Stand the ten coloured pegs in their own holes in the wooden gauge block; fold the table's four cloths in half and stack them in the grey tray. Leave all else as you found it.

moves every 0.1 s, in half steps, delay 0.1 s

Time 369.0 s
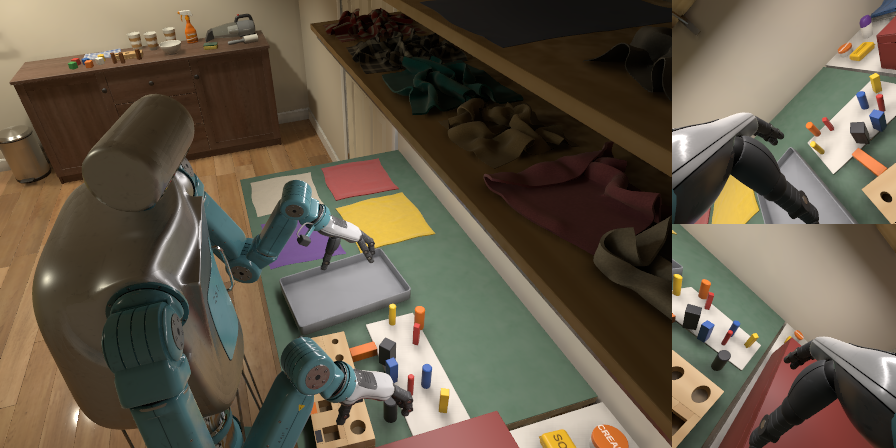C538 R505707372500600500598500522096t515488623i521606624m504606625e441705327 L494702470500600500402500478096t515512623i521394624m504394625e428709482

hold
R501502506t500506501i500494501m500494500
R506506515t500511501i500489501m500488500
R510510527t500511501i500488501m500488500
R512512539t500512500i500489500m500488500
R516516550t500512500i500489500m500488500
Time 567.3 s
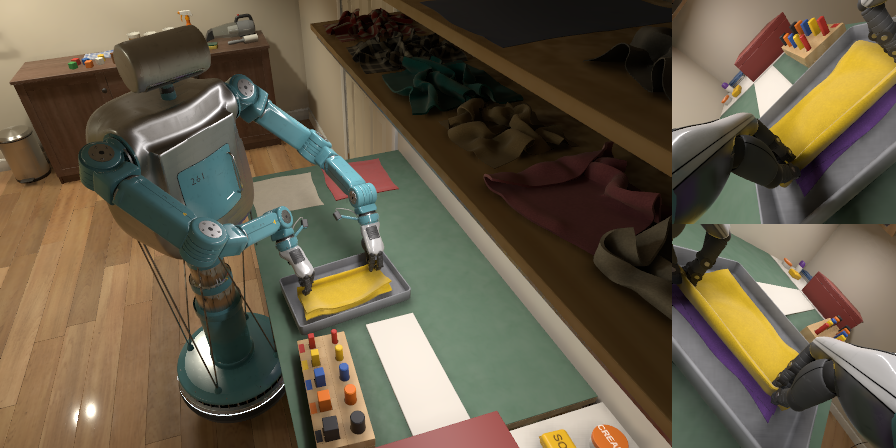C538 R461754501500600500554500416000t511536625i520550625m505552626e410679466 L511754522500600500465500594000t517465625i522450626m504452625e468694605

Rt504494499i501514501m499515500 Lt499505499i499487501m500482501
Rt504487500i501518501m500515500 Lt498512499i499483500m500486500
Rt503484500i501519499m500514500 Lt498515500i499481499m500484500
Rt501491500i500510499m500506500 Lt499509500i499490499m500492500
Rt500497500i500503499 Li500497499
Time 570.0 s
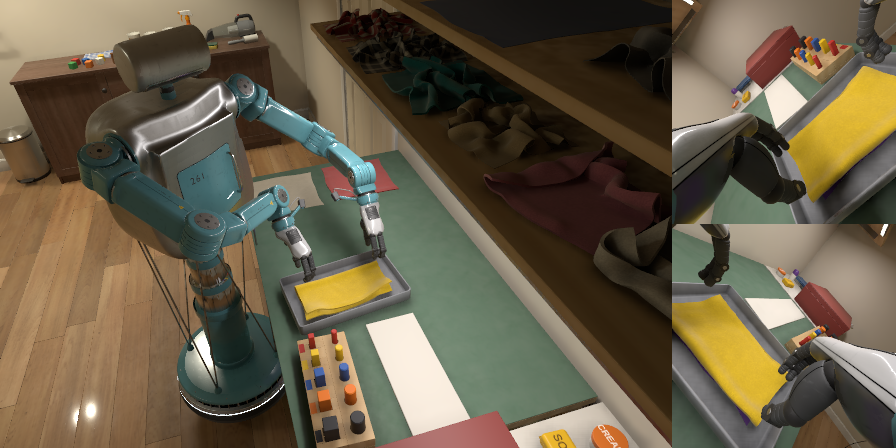C538 R461735502500600500554500416050t515514624i521579625m504579625e413670461 L511735523500600500464500593049t515485624i521421625m504421625e471688610

R500460500 L500460500
R500470500 L500472500
R500480500e506484499 L500480500
R500490500
hold
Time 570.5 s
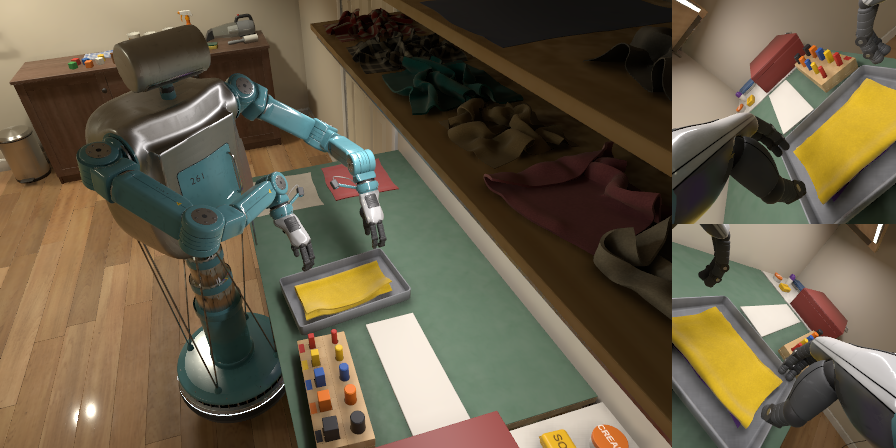C538 R461726502500600500554500416050t515514624i521579625m504579625e414665460 L511726523500600500464500593049t515485624i521421625m504421625e473685610

R500500500
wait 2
B499501502
B498503509
L500498500 B496506519
B493510529
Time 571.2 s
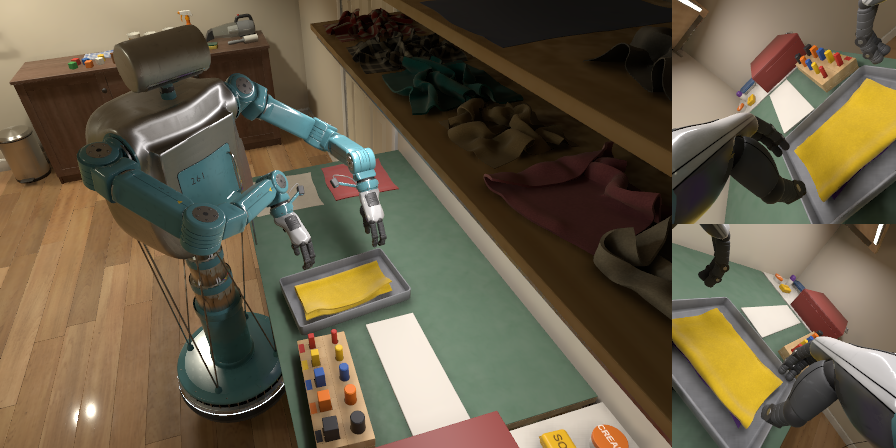C538 R462725503500600500555500416050t515514624i521579625m504579625e415665461 L511725525500600500463500593049t515485624i521421625m504421625e473685612

B490513538
B488516546
B487518554
B485520561
B483522567
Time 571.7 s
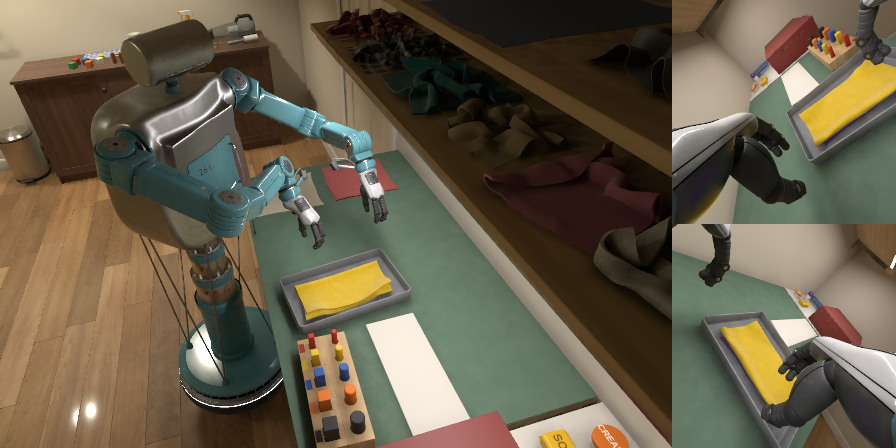C538 R467725527500600500567500426050t515514624i521579625m504579625e427665478 L513725556500600500450500586049t515485624i521421625m504421625e461685636

B481524572
B480525575
B480526578
B480526580
B480526580
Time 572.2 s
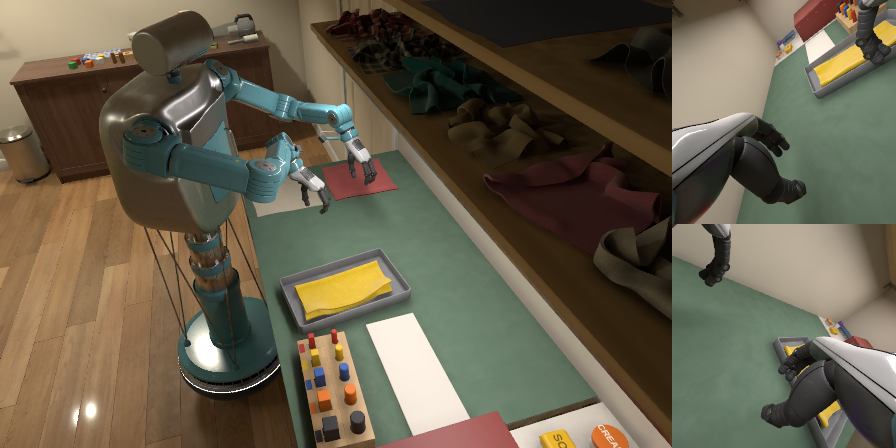C538 R467725571500600500585500447050t515514624i521579625m504579625e442665512 L503725611500600500428500569049t515485624i521421625m504421625e432685674

B480526578
B480525576
B481524573
B482523568
B484521562
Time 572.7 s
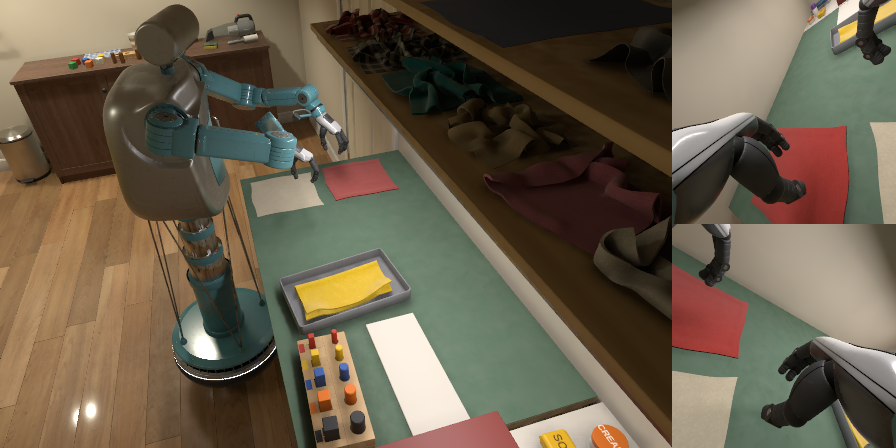C538 R454725615500600500597500474050t515514624i521579625m504579625e448665552 L477725665500600500411500545049t515485624i521421625m504421625e390685704

B486518555
B489515547
B491513539
B493511530
B495507521
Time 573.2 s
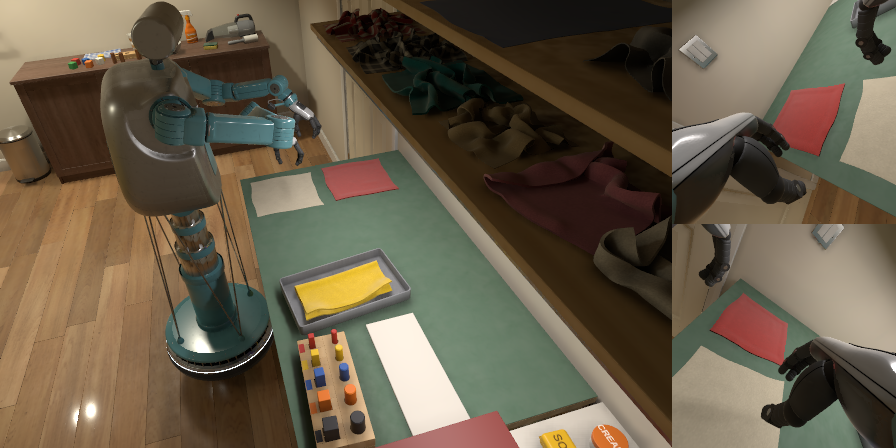C538 R438725642500600500600500494050t515514624i521579625m504579625e444665579 L451725695500600500404500526049t515485624i521421625m504421625e358685716

B497504511
hold
hold
hold
hold
